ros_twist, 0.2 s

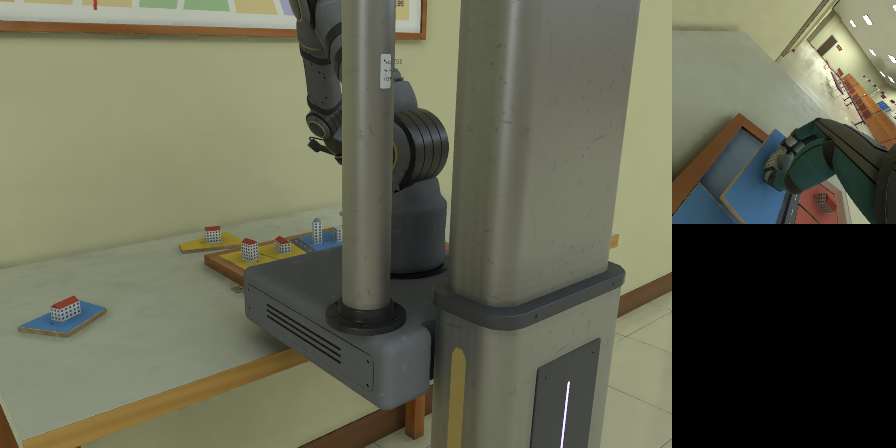R 405 -239 79, 1 0 -100, -16 -99 0, 23, tips 13 22 105, 17 57 105, 3 57 105. Base. Camera -530 552 378, 77 -58 -27, -60 -80 0

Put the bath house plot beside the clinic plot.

twist: {linear: {x: -0.115, y: 0.009, z: -0.060}, angular: {x: 0.00, y: 0.00, z: 0.00}}
gripper: {position: 0.008}
thumb: {thumb_x: 0.000, thumb_y: 0.000, thumb_z: 0.000}
index: {index_x: 0.000, index_y: 0.000, index_z: 0.000}
middle: {middle_x: 0.000, middle_y: 0.000, middle_z: 0.000}
cmd_vel: {linear: {x: 0.000, y: 0.000}, angular: {z: 0.00}}
